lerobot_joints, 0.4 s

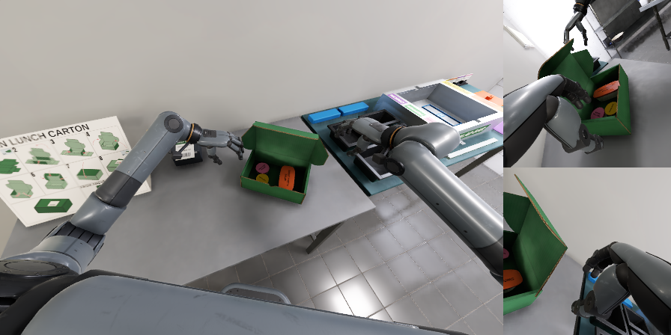R joints 10 61 -15 123 49 -47 17, 590 -233 1027, 31 15 -94, 84 43 34, 54, tips 17 12 124, 27 82 124, 6 82 124, -16 82 121. L joints 15 41 -12 111 85 -71 -43, 533 148 955, 7 -29 -95, -29 91 -30, 62, tips 16 -7 124, 27 -86 125, 6 -86 125, -16 -86 121. Torso joints 697. Base. Head 8 52. Camera 124 11 1445, 61 9 -79, 14 -99 0
{"right_j1.pos": 10.2, "right_j2.pos": 60.7, "right_j3.pos": -15.3, "right_j4.pos": 123.1, "right_j5.pos": 48.7, "right_j6.pos": -46.7, "right_j7.pos": 17.0, "right_grip.pos": 56, "right_thumb_x.pos": 16.9, "right_thumb_y.pos": 11.7, "right_thumb_z.pos": 123.8, "right_index_x.pos": 26.7, "right_index_y.pos": 81.6, "right_index_z.pos": 124.4, "right_middle_x.pos": 5.6, "right_middle_y.pos": 82.1, "right_middle_z.pos": 124.2, "right_ring_x.pos": -15.7, "right_ring_y.pos": 82.0, "right_ring_z.pos": 121.1, "left_j1.pos": 15.3, "left_j2.pos": 41.3, "left_j3.pos": -11.5, "left_j4.pos": 111.0, "left_j5.pos": 84.5, "left_j6.pos": -71.2, "left_j7.pos": -42.6, "left_grip.pos": 65, "left_thumb_x.pos": 16.5, "left_thumb_y.pos": -7.1, "left_thumb_z.pos": 123.7, "left_index_x.pos": 27.1, "left_index_y.pos": -85.9, "left_index_z.pos": 125.0, "left_middle_x.pos": 5.6, "left_middle_y.pos": -86.1, "left_middle_z.pos": 125.0, "left_ring_x.pos": -16.0, "left_ring_y.pos": -85.6, "left_ring_z.pos": 121.5, "t1.pos": 697.4, "forward.pos": 0.0, "left.pos": 0.0, "turn_left.pos": 0.0, "pan.pos": 8.1, "tilt.pos": 52.1}

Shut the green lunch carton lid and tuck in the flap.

{"right_j1.pos": 10.2, "right_j2.pos": 60.8, "right_j3.pos": -15.3, "right_j4.pos": 123.2, "right_j5.pos": 48.6, "right_j6.pos": -46.7, "right_j7.pos": 17.1, "right_grip.pos": 56, "right_thumb_x.pos": 17.2, "right_thumb_y.pos": 11.0, "right_thumb_z.pos": 123.3, "right_index_x.pos": 26.8, "right_index_y.pos": 81.2, "right_index_z.pos": 124.9, "right_middle_x.pos": 5.6, "right_middle_y.pos": 82.3, "right_middle_z.pos": 124.2, "right_ring_x.pos": -15.6, "right_ring_y.pos": 81.8, "right_ring_z.pos": 121.1, "left_j1.pos": 24.3, "left_j2.pos": 42.2, "left_j3.pos": -10.0, "left_j4.pos": 103.4, "left_j5.pos": 83.1, "left_j6.pos": -71.7, "left_j7.pos": -36.7, "left_grip.pos": 65, "left_thumb_x.pos": 16.5, "left_thumb_y.pos": -6.5, "left_thumb_z.pos": 123.6, "left_index_x.pos": 27.2, "left_index_y.pos": -86.1, "left_index_z.pos": 125.0, "left_middle_x.pos": 5.6, "left_middle_y.pos": -86.8, "left_middle_z.pos": 125.0, "left_ring_x.pos": -16.2, "left_ring_y.pos": -85.8, "left_ring_z.pos": 121.5, "t1.pos": 697.4, "forward.pos": 0.0, "left.pos": 0.0, "turn_left.pos": 0.0, "pan.pos": 8.1, "tilt.pos": 52.1}
